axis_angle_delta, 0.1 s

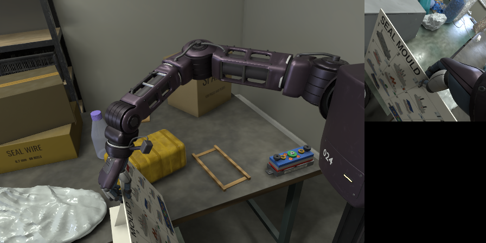R 558 -117 265, -27 -9 -96, 81 52 -27, 0, tips 15 38 103, 18 48 106, 5 44 104, -11 41 102, -24 42 92. Base. Camera 435 346 741, -5 -85 -52, -99 10 -7

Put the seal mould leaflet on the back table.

position: -2.4 -0.4 1.0; rotation: 0.24 -0.97 0.00 5.0; thumb: 0.4 3.7 -2.8; index: -0.2 -2.9 -1.7; middle: -0.1 -1.3 -0.8; ring: 0.0 0.0 0.0; little: 0.0 0.0 0.0
base: 0.0 0.0 0.0
